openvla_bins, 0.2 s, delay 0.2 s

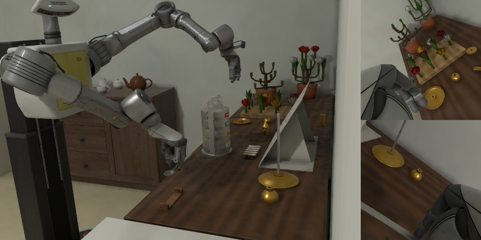R -14 146 1147, 7 96 26, 91 4 -42, 0, tips 17 39 134, 17 59 136, 7 48 68, -11 42 66. L 255 -195 1688, 6 97 25, -39 26 -89, 39, tips 14 -23 134, 25 -79 135, 7 -79 135, -11 -80 131. Base. Camera 531, -7 -97 -25

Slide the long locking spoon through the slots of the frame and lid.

139 103 151 128 128 127 0 128 128 128 128 128 128 128 128 128 128 128 128 128 128 128 128 128 128 97 128 128 128 128 128 128 128 128 128 128 128 128 128 128 128
